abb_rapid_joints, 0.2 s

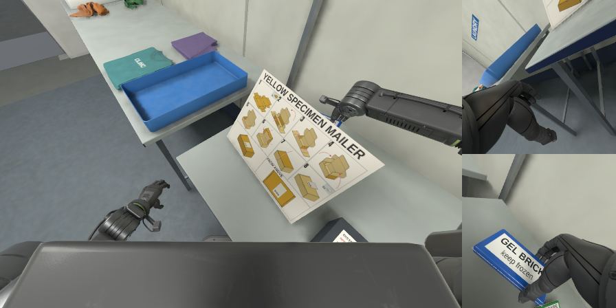R joints 91 66 -105 101 47 -67 85, 562 -389 890, 3 -1 -100, 80 -60 3, 54, tips 13 -6 104, 17 61 106, 3 60 105, -10 59 102, -23 57 92. L joints -46 41 -1 134 1 -36 35, 311 260 733, 21 -3 -98, -97 14 -21, 62, tips 13 -2 104, 18 -76 105, 3 -77 105, -10 -77 102, -23 -79 90. Torso joints 681. Base. Head 0 57. Camera 121 0 1337, 54 0 -84, 0 -100 0
T_ROB_R: MoveAbsJ [90.8,65.6,-105.0,100.8,47.4,-67.4,85.4], vmax, fine, tool0;
T_ROB_R: g_MoveTo 54.0;
T_ROB_R: Set_thumb [12.7,-6.2,104.3];
T_ROB_R: Set_index [17.1,60.6,105.6];
T_ROB_R: Set_middle [3.2,60.2,105.1];
T_ROB_R: Set_ring [-10.4,59.4,102.2];
T_ROB_R: Set_little [-22.9,56.9,91.8];
T_ROB_L: MoveAbsJ [-45.8,41.5,-1.1,133.6,0.7,-36.3,35.3], vmax, fine, tool0;
T_ROB_L: g_MoveTo 61.8;
T_ROB_L: Set_thumb [12.9,-2.1,104.4];
T_ROB_L: Set_index [17.7,-76.4,105.1];
T_ROB_L: Set_middle [3.1,-76.7,105.0];
T_ROB_L: Set_ring [-10.3,-77.5,101.7];
T_ROB_L: Set_little [-23.2,-78.6,90.4];
Set_torso [680.7];
Set_base [0.0,0.0,0.0];
Set_head [0.3,57.5];

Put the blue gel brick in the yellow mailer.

T_ROB_R: MoveAbsJ [91.4,71.9,-104.9,104.4,47.5,-58.7,74.0], vmax, fine, tool0;
T_ROB_R: g_MoveTo 39.1;
T_ROB_R: Set_thumb [11.7,13.6,106.6];
T_ROB_R: Set_index [16.9,50.0,103.3];
T_ROB_R: Set_middle [3.6,55.5,104.1];
T_ROB_R: Set_ring [-10.0,55.8,101.3];
T_ROB_R: Set_little [-22.9,57.4,91.8];
T_ROB_L: g_MoveTo 62.4;
T_ROB_L: Set_thumb [13.0,-2.2,104.5];
T_ROB_L: Set_index [17.6,-77.1,105.2];
T_ROB_L: Set_middle [3.3,-76.4,104.9];
T_ROB_L: Set_ring [-10.1,-78.0,101.2];
T_ROB_L: Set_little [-23.7,-79.1,90.2];
